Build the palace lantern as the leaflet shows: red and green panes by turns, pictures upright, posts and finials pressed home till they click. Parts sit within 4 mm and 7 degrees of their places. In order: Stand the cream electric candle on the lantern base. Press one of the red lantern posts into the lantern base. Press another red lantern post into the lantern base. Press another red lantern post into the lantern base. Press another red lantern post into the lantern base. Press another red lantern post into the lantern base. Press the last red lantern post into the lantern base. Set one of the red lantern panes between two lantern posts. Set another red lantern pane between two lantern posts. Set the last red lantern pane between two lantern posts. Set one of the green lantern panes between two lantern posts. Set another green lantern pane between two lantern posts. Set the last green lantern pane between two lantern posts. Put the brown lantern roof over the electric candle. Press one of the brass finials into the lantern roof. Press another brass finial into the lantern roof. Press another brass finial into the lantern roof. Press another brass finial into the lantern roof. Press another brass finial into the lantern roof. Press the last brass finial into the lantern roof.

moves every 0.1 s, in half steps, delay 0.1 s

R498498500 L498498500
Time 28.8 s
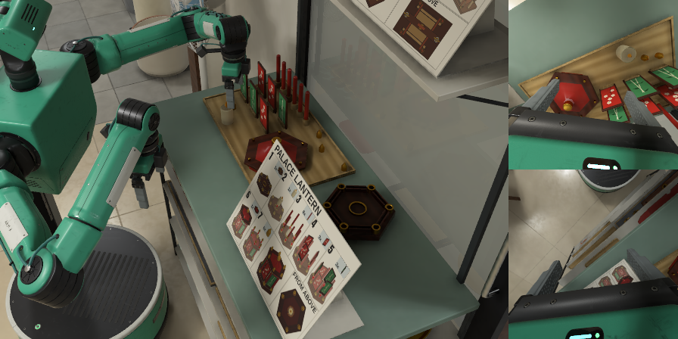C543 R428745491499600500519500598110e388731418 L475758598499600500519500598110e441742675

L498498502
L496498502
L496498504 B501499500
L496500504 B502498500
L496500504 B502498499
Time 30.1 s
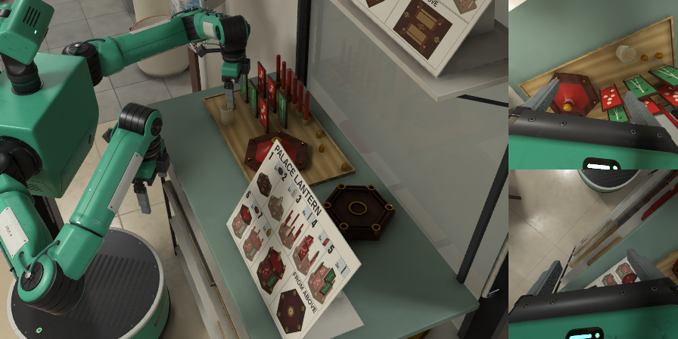C543 R430745486499600500520500598110e390731414 L475758599499600500520500598110e441742675

L487496517 B506494499
L487498520 B506494498
L489500520 B507493498
L487498520 B507493498
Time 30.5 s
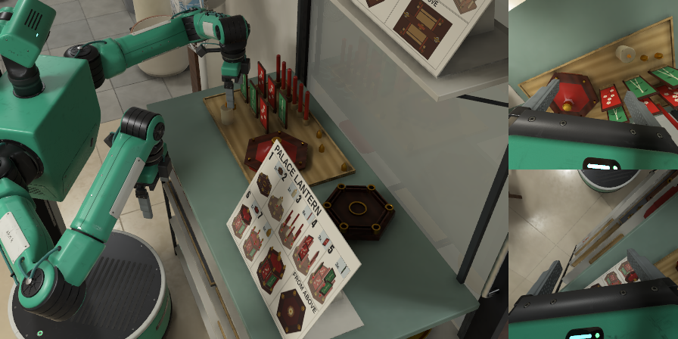C543 R431745483499600500520500598110e391731411 L475758599499600500520500598110e441742675

L485498521500498500500 B507492499
L485498524e485496522 B508492498
L485498524e483494521 B508491498
L485498524 B508491498
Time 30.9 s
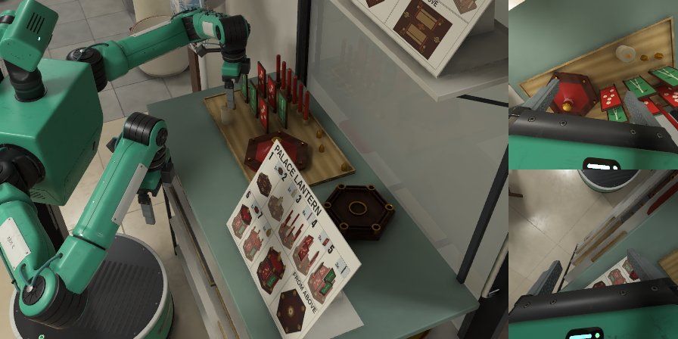C543 R433745478499600500521500598110e393731407 L475758599499600500519500598110e440742675

L483498526 B508491498
L481498527 B509491498
L481498528500498500500 B509490498
L483498530 B510489497
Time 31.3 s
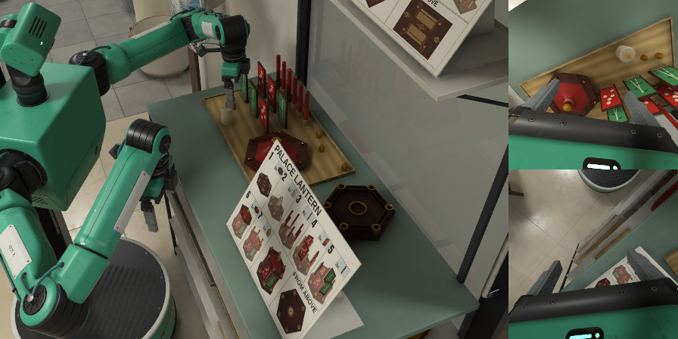C543 R436745473499600500522500598110e395731402 L475758599499600500520500598110e439742675

L483498530 B510489497
L481498528 B510489498
L479498532 B510489498
L479498534502498500500 B511489497
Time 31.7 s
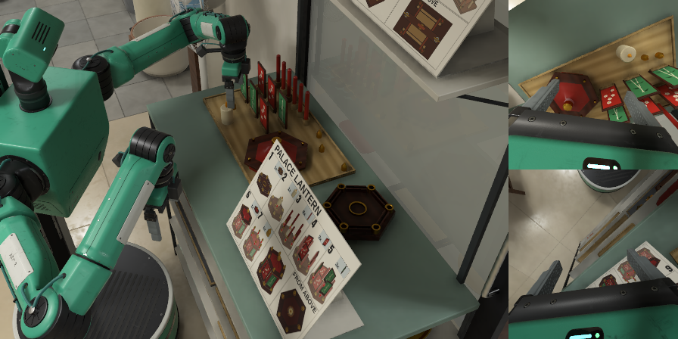C543 R439745466499600500522500597110e397731396 L475758599499600500520500598110e438742674

L481500532 B511489497
L482500532 B511488497
L480498532 B511488497
L478496534500498500500 B511488497
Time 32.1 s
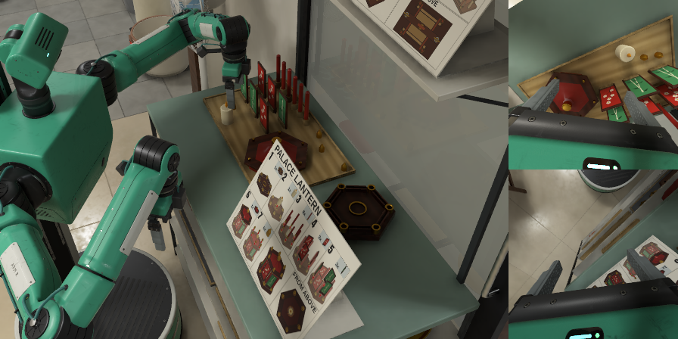C543 R441745459499600500523500597110e399731389 L475758599499600501520499598110e436742673

L480498532 B511488497
L478498534 B511488497
L478498534500498500500 B512487497
L478498534 B512487497
